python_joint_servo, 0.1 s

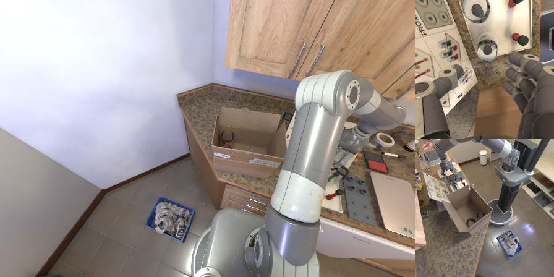R joints -7 48 -55 94 27 69 120, 577 -305 1174, 5 -2 -100, -93 37 -6, 77, tips 0 -51 176, 30 49 178, 0 49 178, -30 48 178. Torso joints 988. Base. Camera 11 177 1848, 57 17 -81, 29 -96 0
arm.servo_j([-0.114, 0.843, -0.953, 1.644, 0.479, 1.207, 2.095])
arm.gripper.move(0.077)
arm.move_thumb(0.000, -0.051, 0.176)
arm.move_index(0.030, 0.049, 0.178)
arm.move_middle(0.000, 0.049, 0.178)
arm.move_ring(-0.030, 0.048, 0.178)
torso.move(0.988)
base.move(0.000, 0.000, 0.000)

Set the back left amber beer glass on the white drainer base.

arm.servo_j([-0.148, 0.746, -0.968, 1.654, 0.395, 1.235, 2.008])
arm.gripper.move(0.074)
arm.move_thumb(0.000, -0.048, 0.176)
arm.move_index(0.030, 0.047, 0.178)
arm.move_middle(0.000, 0.047, 0.178)
arm.move_ring(-0.030, 0.045, 0.178)
